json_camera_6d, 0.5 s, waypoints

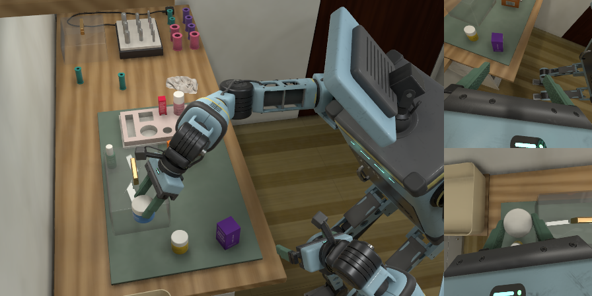R -192 138 1242, -56 73 39, -40 -65 65, 55. L 187 216 1153, -33 -2 94, 92 -23 31, 110. Base. Camera 1155, 4 -72 -70
{"right": {"position": [-0.192, 0.138, 1.242], "rotation": [-0.726, -0.210, -0.655, -0.397, -0.649, 0.649], "gripper": 0.055}, "left": {"position": [0.187, 0.216, 1.153], "rotation": [-0.207, -0.974, -0.095, 0.922, -0.226, 0.314], "gripper": 0.110}, "base": [0.000, 0.000, 0.000]}

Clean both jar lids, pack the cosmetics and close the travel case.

{"right": {"position": [-0.201, 0.039, 1.300], "rotation": [-0.725, -0.204, -0.657, -0.404, -0.647, 0.647], "gripper": 0.051}, "left": {"position": [0.187, 0.216, 1.153], "rotation": [-0.207, -0.974, -0.094, 0.922, -0.226, 0.314], "gripper": 0.110}, "base": [0.000, 0.000, 0.000]}
